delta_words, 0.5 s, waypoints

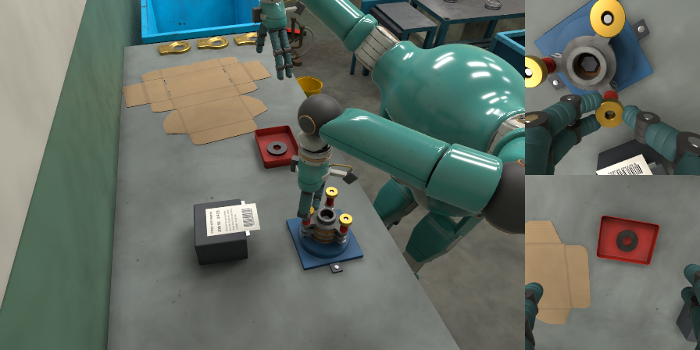R 17 443 874, 0 100 0, 41 0 -91, 126, tips 0 -75 146, 12 74 147, -12 74 147. L 87 591 503, -1 100 0, -35 -1 -94, 17, tips 0 17 144, 12 -17 146, -12 -17 146. Base. Camera 715, -1 70 72, 100 1 0

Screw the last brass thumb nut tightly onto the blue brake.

R right 0 L left 1 away 2 cw 68 tipright 1 close 15t500485494i500511496m500511497 B500500500
